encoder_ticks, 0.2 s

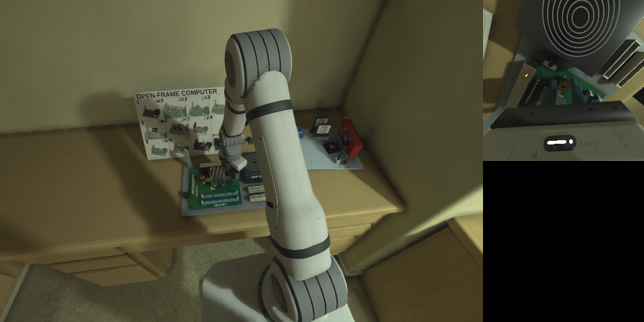R joints -9 40 116 0 24 65, 522 71 54, -1 0 -100, -83 -56 1, 26. Torso joints 514. Camera -1 136 778, 63 -12 -77, -19 -98 0
1948,2507,3371,2042,2319,2787,26,514

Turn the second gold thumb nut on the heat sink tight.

1950,2506,3373,2051,2315,2465,26,514
